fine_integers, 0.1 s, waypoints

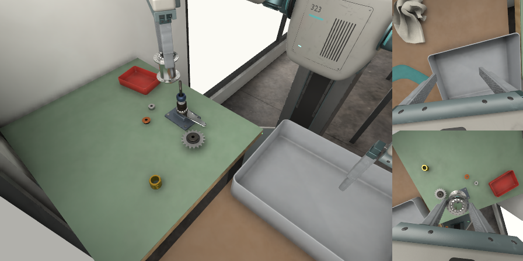R 613 -213 1129, -1 0 -100, -43 -90 0, 67. L 541 365 1022, 0 0 -100, 0 -100 0, 128. Base. Camera 927 256 1459, -44 -49 -75, -74 67 -1
61339,-21305,112927,-30656,6857,112,6747,54127,36480,102219,31405,9,-13,12800,0,0,0

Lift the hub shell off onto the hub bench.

67882,-20284,104656,-30653,6824,-74,5733,54133,36520,102179,31403,7,-14,12800,68,-20,0
